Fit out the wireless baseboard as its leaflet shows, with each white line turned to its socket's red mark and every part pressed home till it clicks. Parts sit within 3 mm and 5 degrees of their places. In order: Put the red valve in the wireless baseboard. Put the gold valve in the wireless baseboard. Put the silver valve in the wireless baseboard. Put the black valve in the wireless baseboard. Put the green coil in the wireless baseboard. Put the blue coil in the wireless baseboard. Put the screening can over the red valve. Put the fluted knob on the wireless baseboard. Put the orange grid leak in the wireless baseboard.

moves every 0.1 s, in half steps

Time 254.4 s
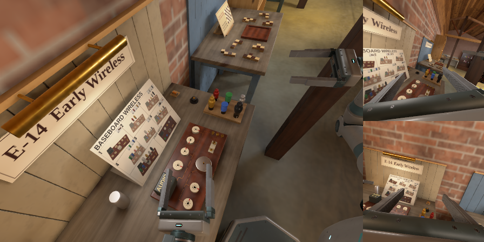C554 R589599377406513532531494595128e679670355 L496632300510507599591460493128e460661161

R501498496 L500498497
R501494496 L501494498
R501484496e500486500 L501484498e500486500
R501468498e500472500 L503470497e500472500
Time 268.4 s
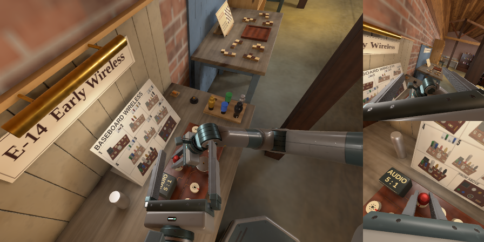C554 R477682325446584500499500600033e591661337 L496597300511507599591460493128e460626161

R504528501
R503528500e507512488
R504530501501500498500
R504528501
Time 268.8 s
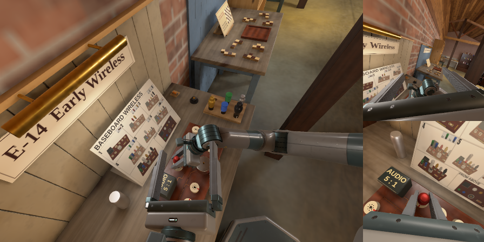C554 R477684325445583500499499600033e591662336 L496597299510507599591460493128e460626161

R504518501
R504506501
R506498499
R506494499
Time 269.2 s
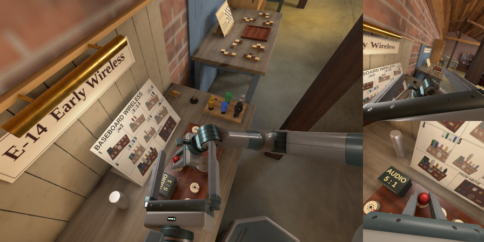C554 R477684325445584500499499600033e591662336 L495597300510507599591460493128e460626161

R503492500
hold
hold
hold
hold
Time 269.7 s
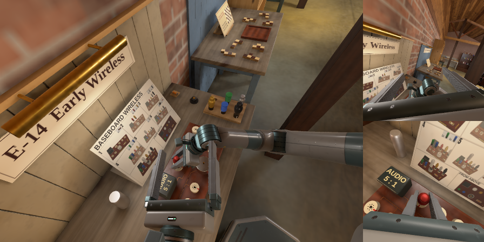C554 R477684325446584500499499600033e591662336 L496597300511507599591460493128e460626161

R503492500500500500517
hold
R506496499
hold
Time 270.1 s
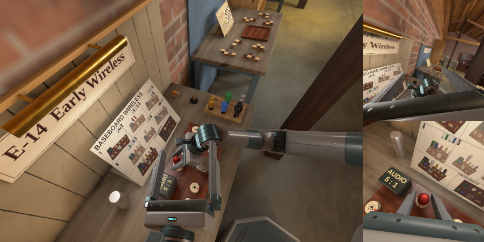C554 R477683325446584500499499600050e591661336 L496597300511507599591460493128e460626161

hold
hold
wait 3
R516478500
R530456501500502500500
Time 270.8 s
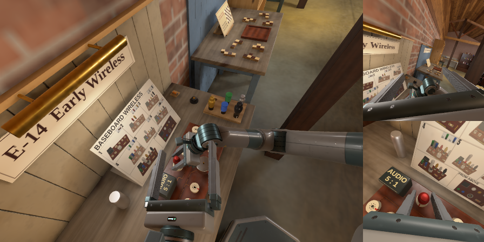C554 R479681325446584500499499600050e591661337 L496597300511507599591460493128e460626161

R545426505500510500500
R555412511500520500500e505468545
R563410530500528500500e512444577
R570422554500534500500e528422602
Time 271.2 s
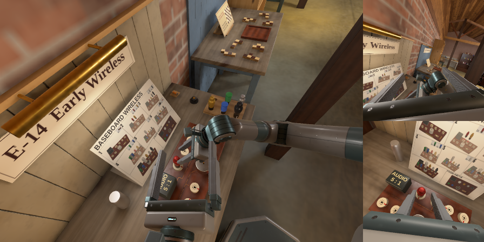C554 R488667328446584507511499599050e592657344 L496597299511507599591460493128e460626161

R571446583498538499500e547416607
R571468603498540499508e559434586
R566488615498540499500
R564498616498538499500
